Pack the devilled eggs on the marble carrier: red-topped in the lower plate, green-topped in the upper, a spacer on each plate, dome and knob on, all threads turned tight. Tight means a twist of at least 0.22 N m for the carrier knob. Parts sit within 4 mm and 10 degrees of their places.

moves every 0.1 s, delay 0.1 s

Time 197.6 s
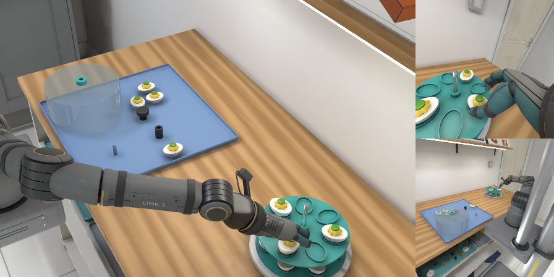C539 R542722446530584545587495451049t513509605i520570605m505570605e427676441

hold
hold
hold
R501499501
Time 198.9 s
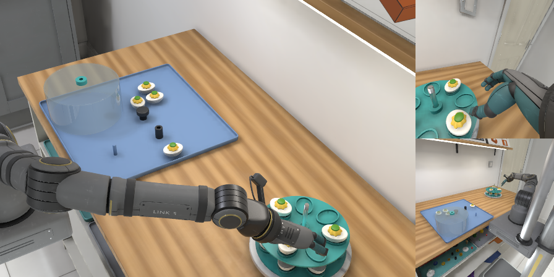C539 R550718434530584545587495451049t513509605i520570605m505570605e434674429

B500436500
B500435500
B500437500
B500442500
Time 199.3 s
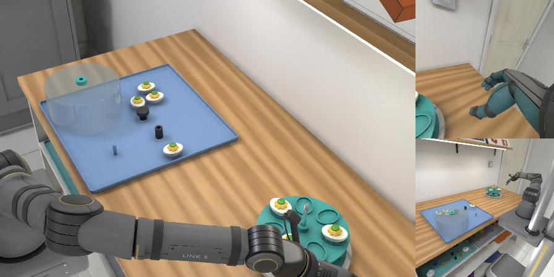C539 R564718410530584545587495451049t513509605i520570605m505570605e448674405

B501449501
B501458501
B500468500
B500480500
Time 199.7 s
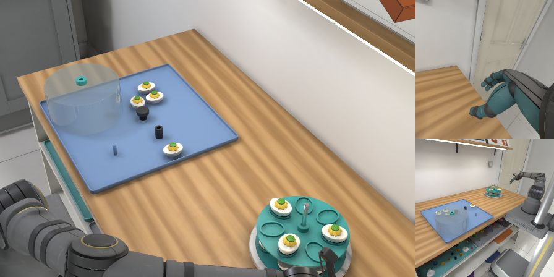C539 R575718391530584546587495451049t513509605i520570605m505570605e459674386

hold
hold
hold
hold
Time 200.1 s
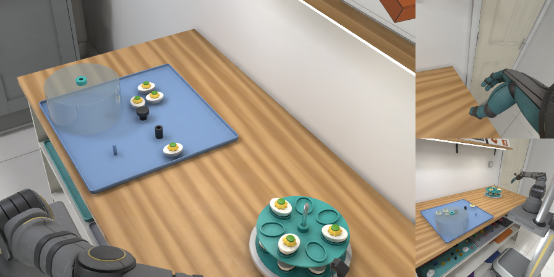C539 R578718387530584545587495451049t513509605i520570605m505570605e462674382

hold
hold
hold
B500505500
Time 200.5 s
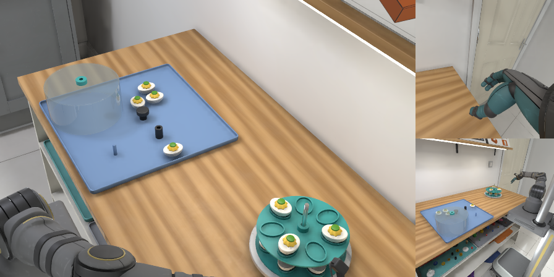C539 R578718387530584546587495451049t513509605i520570605m505570605e462674382

B500516500
B500531499
B499544499
B499553499
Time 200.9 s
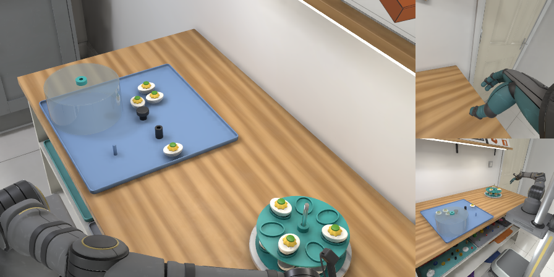C539 R573718394530584546587495451049t513509605i520570605m505570605e458674388

B500556499
B500554499
B499547500
B499536500
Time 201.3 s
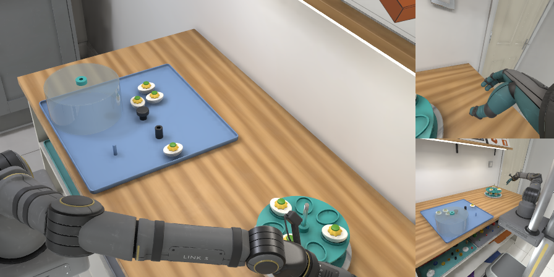C539 R561718415530584545587495451049t513509605i520570605m505570605e446674407

B500521499
hold
hold
hold
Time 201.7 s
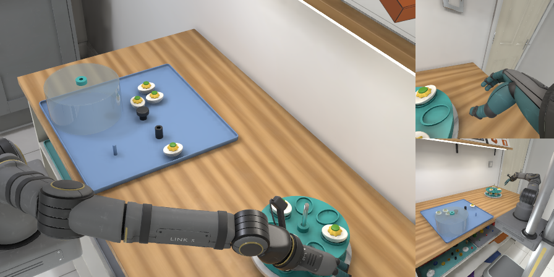C539 R557718421530584545587495451049t513509605i520570605m505570605e441674416

hold
hold
hold
R495500510t500498500i500502500m500502500
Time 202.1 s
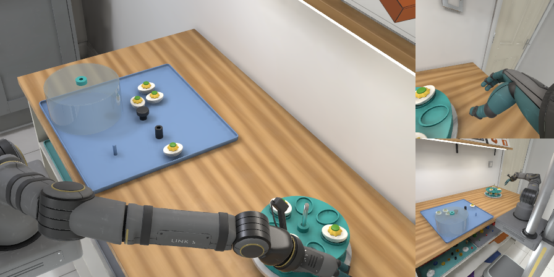C539 R557718421530584545587495451049t513509605i520570605m505570605e441674416

R489499521t500494500i500506500m500506500
R482500535499498500500
R476500545499496501500
R471501554499494502500
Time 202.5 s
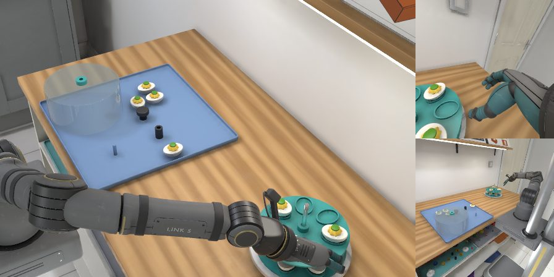C539 R553718428530584545587495452059t512504605i520575605m506575605e438669416

R468501558498493502500e486461515
R467502561498493502500e488462521
R466502562498493502500
R466502562498492502500
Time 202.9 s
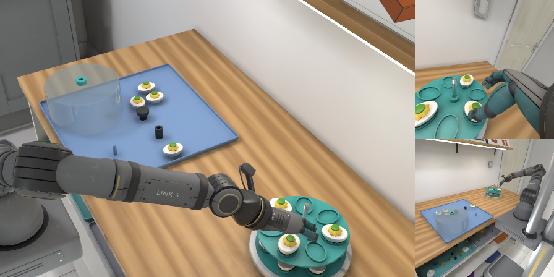C539 R542718448526585545591495458060t512503605i520576605m506576605e434655421

R467502563498492502500
R467503562498492502500
R467503562497492502500
R467503562497491502500
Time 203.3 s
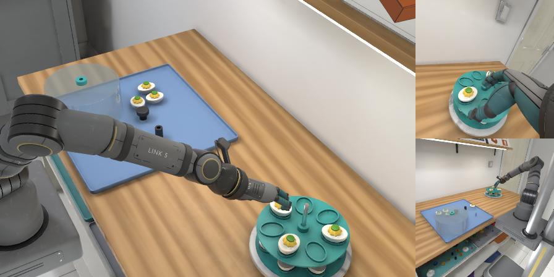C539 R531719469520587545594496467061t512503605i520576605m506576605e431643434

R467503562497491502500
R468503561497491502500
R468503561497492502500
R468503561497492501500e483490552
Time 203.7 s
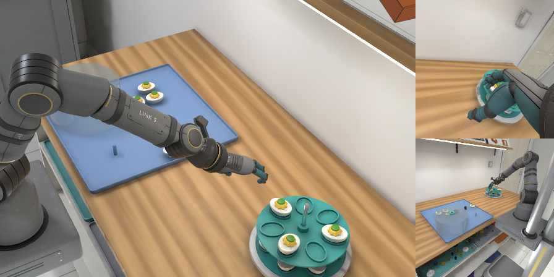C539 R519720490513589544597497477061t512503605i520576605m506576605e427635452

R468503561497491501500e482493550
R467502562497491500500e481495544
R467503562497491501500e483498536
R467504563497491501500
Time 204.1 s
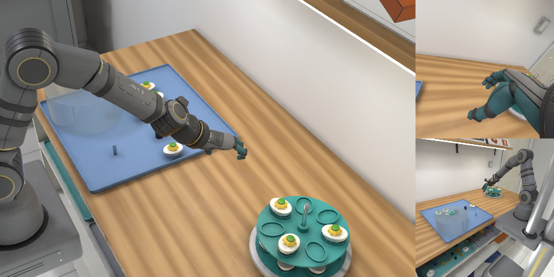C539 R508721510508591542599497487061t512503605i520576605m506576605e422632468

R467504563497490501500
R467505563497490501500
R467505562497490500500
R467505562497490500500
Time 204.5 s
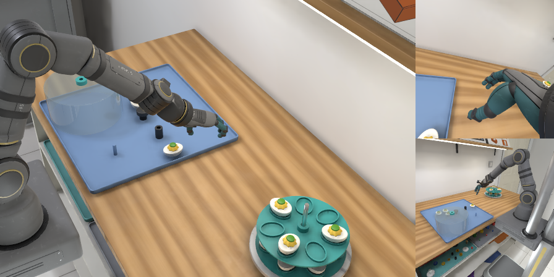C539 R497723531503592539600498498061t512503605i520576605m506576605e418633477

R466505562497490500500
R467506562496490501500e504509518
R467506562496490500500e506511518
R467506561497490500500e507514520
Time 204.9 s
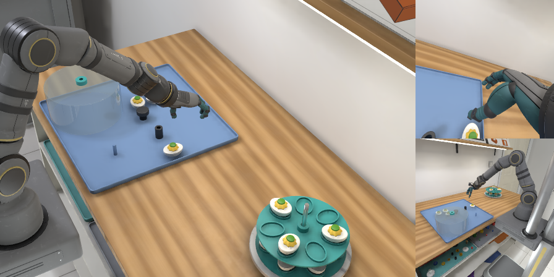C539 R485725552498594535599498510061t512503605i520576605m506576605e417635485

R467506561497490500500e505516523
R467507561497489500500
R467507562497489500500
R468508561497489500500
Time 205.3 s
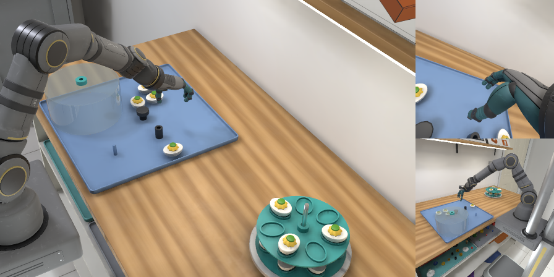C539 R474727573495595530598499522061t512503605i520576605m506576605e419640492

R468509561497489500500
R467511561497488499500
R468512560496488499500
R469515557496488499500
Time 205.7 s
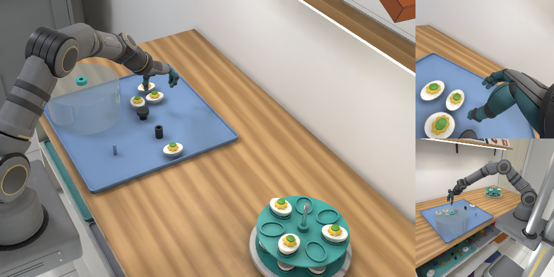C539 R463731594491596525594500535061t512503605i520576605m506576605e420650503

R472517553497488499500
R478519542498489498500
R485519530498491498500
R491514517
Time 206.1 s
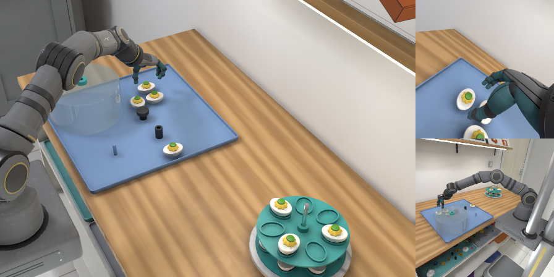C539 R453737611490598519588500547061t512503605i520576605m506576605e420665514

hold
hold
hold
hold
hold
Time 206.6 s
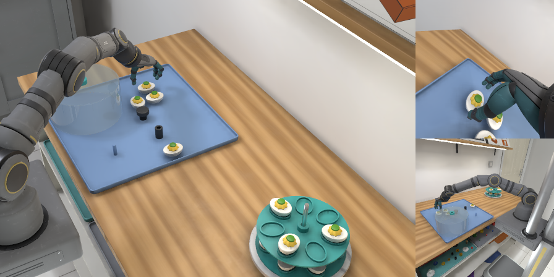C539 R451740614490598518587500550061t512503605i520576605m506576605e419672517

hold
R502499498
hold
hold
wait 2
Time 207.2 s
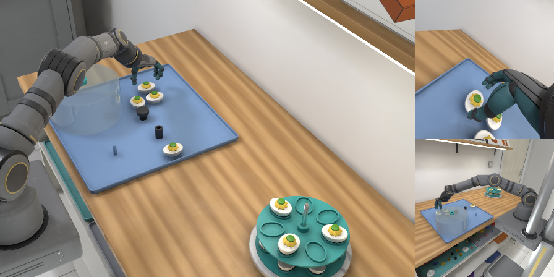C539 R452740614490598518587500550061t512503605i520576605m506576605e419671517

R500504499
R500510499500499501500
R500514499
R500515499
R500514499
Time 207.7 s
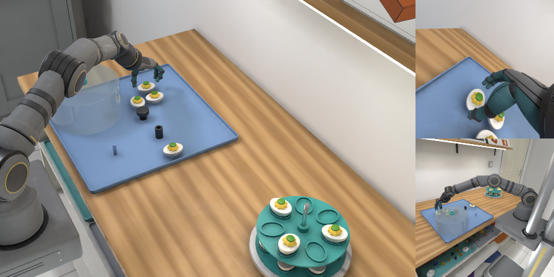C539 R452742614489598518586500551061t512503605i520576605m506576605e419673517

R500513500
hold
hold
hold
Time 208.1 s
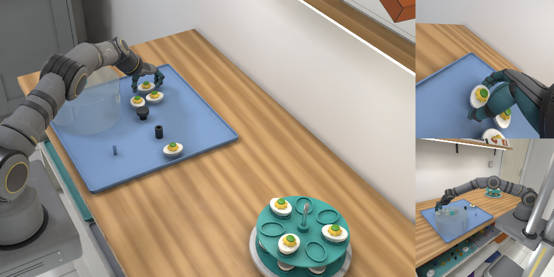C539 R452747614489598518586501551061t512503605i520576605m506576605e419675518

hold
Rt500504500i500495500m500495500
hold
Rt500504500i500495500m500495500
Rt500504500i500495500m500495500
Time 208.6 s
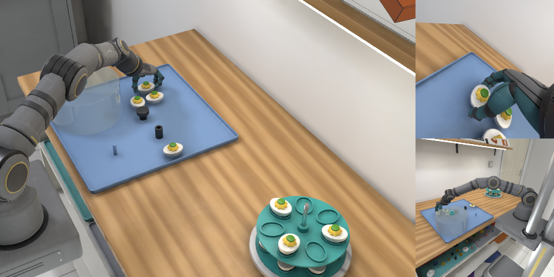C539 R452747614489598518586500551053t513506605i520571605m505572605e419675518

Rt500504500
Rt500504500
Rt500502500
Rt500502500i500498500m500498500
R500497499
R500491499t500502500
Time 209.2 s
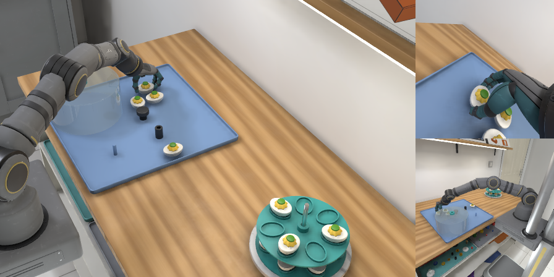C539 R452747614489598518586500551046t513509605i520568605m505568606e419675518

R502482497
R504472493500501500500
R510466482500502500500t500503500
R517464468500504500500e509456476
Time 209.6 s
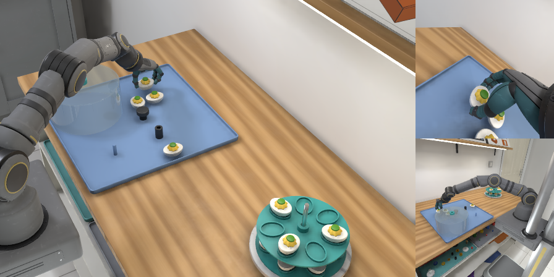C539 R452741613489598518587500550046t513509605i520567605m505567606e419672517

R524466455500505500500i500498500m500498500e510450468
R528471446500505500500e508451463
R530476442500505500500e505456462
R531479440500505500500i500498500e503461461
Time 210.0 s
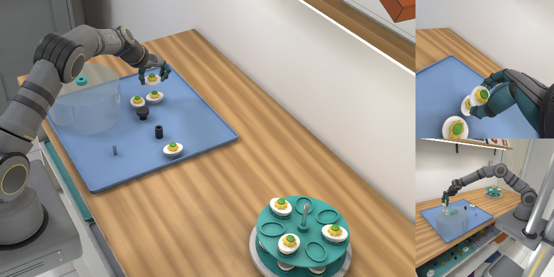C539 R460730599491598519589500546045t513509605i520567605m505566606e422656507

R532482439500505500500t500503500m500498499e502466462
R533484439500505500500e501470463
R533486439500505500500e500474464
R533487439499505500500e499478465
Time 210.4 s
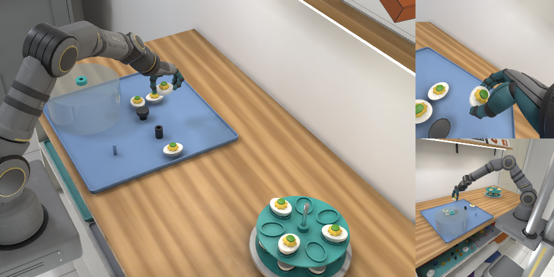C539 R471724578492598520592499540044t512509605i520566605m505566605e423644494

R533488438499505500500e498481465
R532489438499505500500e498484466
R532490439500505500500e498486467
R532491439500505500500t500502500e499489468
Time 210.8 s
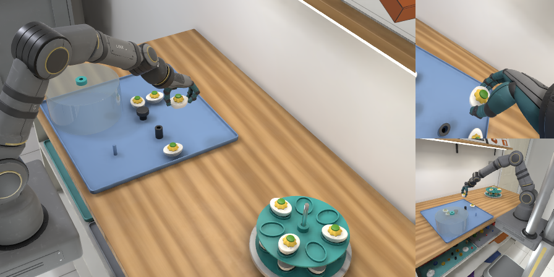C539 R482720558494598521594499535044t512509605i520566605m505566605e422637482

R533492439500505499500
R533492439500505499500
R533493439500505500500
R533494438500505500500
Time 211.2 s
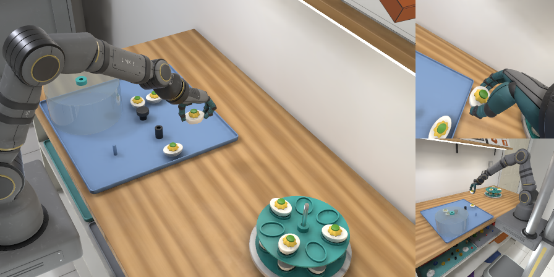C539 R493718537496598521596498529044t512509605i520566605m505566605e422633472

R533495439500504500500
R533496439500504500500
R533497438500505500500i500499500
R533497438500505500500
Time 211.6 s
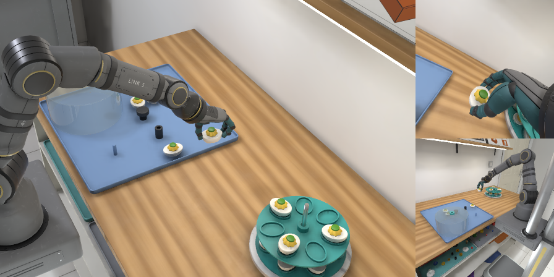C539 R504716517497598522597498524044t512509605i520566605m505566605e423633462

R533498438500505499500
R533499438500505499500e511510465
R532502439500505499500
R533503438500505500500
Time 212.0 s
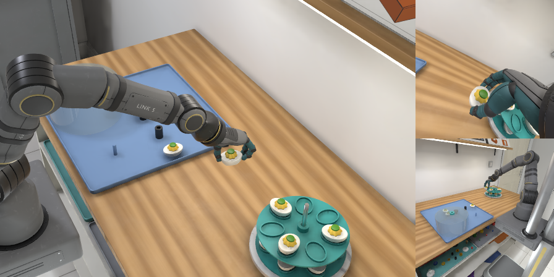C539 R515716496499598522598497519044t512509605i520566606m505566605e427635451

R533505439500505499500
R532507439500505499500
R531511441500506499500
R529516445500506500500
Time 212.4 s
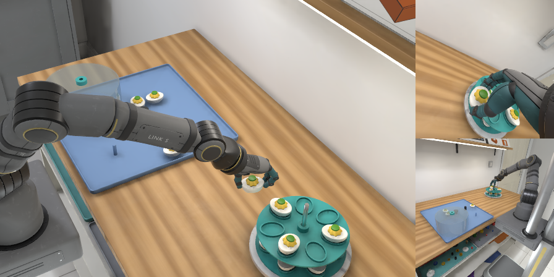C539 R527717475500597522599497513044t512509605i520566606m505566605e431641440

R524520455500505500500
R517523468500504499500
R510520481
hold
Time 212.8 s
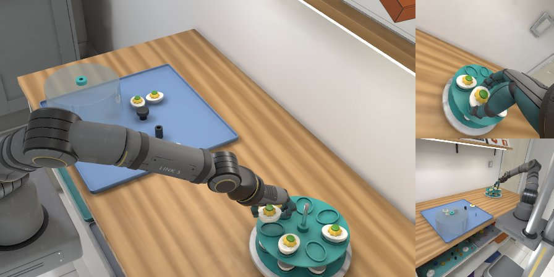C539 R534724461502597523600496508044t512509605i520566606m505566605e436648433

R502505497
hold
hold
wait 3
R499500501
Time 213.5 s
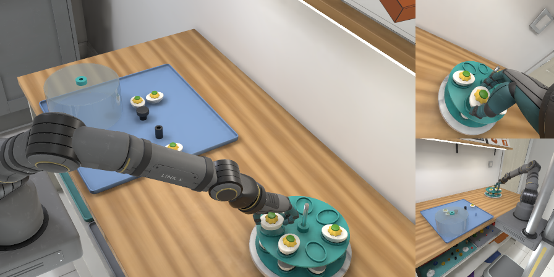C539 R535726459503597522600496507044t512509605i520566606m505566605e438650432

hold
hold
R500500501
hold
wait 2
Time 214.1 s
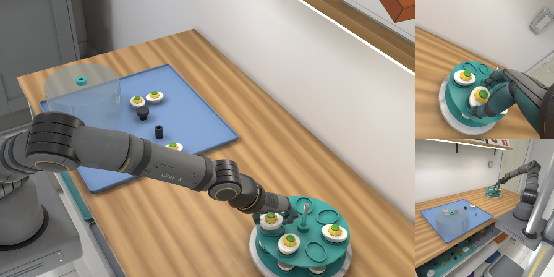C539 R535727459503597522600496507044t512509605i520566606m505566605e438650432

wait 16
R502502500502499501500
R504506500504499502500
R504509500504499502500
R503509499503499501500
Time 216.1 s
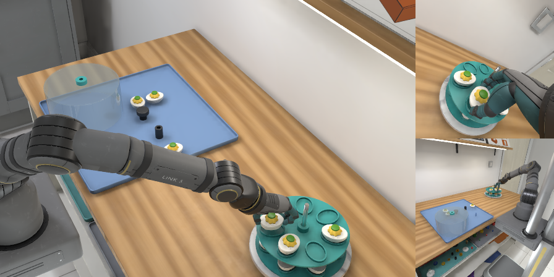C539 R535727460501597524600497508044t512509605i520566606m505566605e438651431

R501509500
R501507500
R501505500
hold
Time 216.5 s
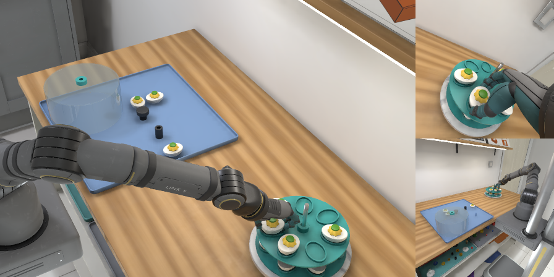C539 R536730459500596527600497508044t512509605i520566606m505566605e440654429

R500501500
hold
hold
hold
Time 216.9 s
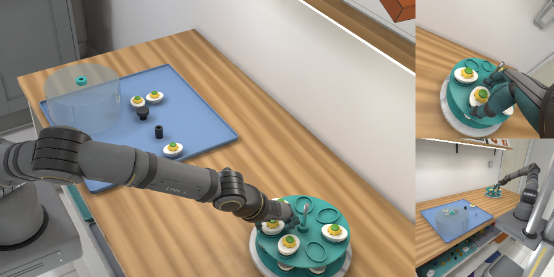C539 R536731459500596527600497508044t512509605i520566606m505565605e440655429

R500498501
R500496501
R500495501
R500496501
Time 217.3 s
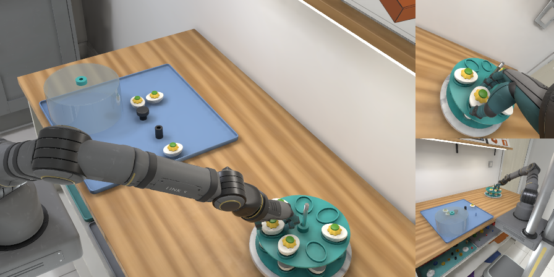C539 R536731460500596527600497508044t512509605i520566606m505565605e440654429

R500498501
R500501501
R500503501
R500504501
